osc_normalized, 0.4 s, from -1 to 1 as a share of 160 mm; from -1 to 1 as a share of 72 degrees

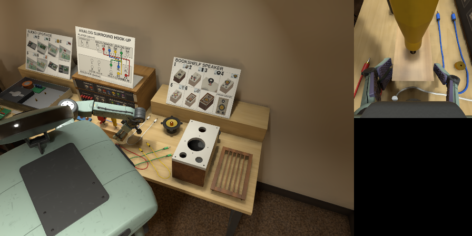R 498 -406 842, 54 30 -79, 49 -87 0, 97. Base. Camera -506 -9 1921, 56 -47 -68, -64 -76 1

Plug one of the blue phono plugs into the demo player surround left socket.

[0.000, 0.001, 0.004, 0.003, 0.003, 0.000, 0.12, 0.000, 0.000, 0.000]
